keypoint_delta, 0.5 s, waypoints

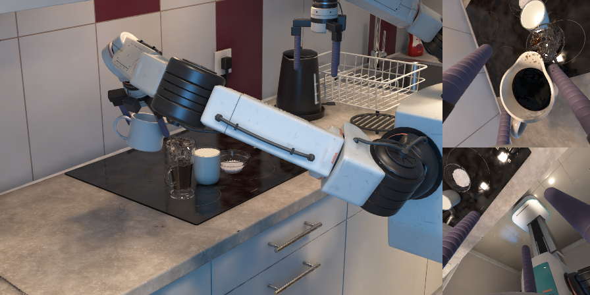R 259 449 1846, 0 100 0, 66 0 75, 116. L -172 542 1714, 17 78 60, 55 43 -72, 101. Camera 1655, 0 34 94, 100 1 0

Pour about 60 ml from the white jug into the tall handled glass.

R501500500 L464520488535467524531493500
